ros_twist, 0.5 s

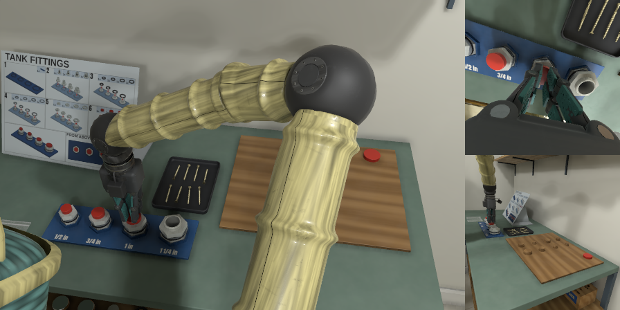R 596 78 83, 0 0 -100, -1 -100 0, 13. Base. Camera -39 -262 869, 73 11 -67, 14 -99 -1

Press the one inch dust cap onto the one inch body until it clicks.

twist: {linear: {x: 0.001, y: -0.001, z: -0.014}, angular: {x: 0.00, y: 0.00, z: 0.00}}
gripper: {position: 0.013}
cmd_vel: {linear: {x: 0.000, y: 0.000}, angular: {z: 0.000}}
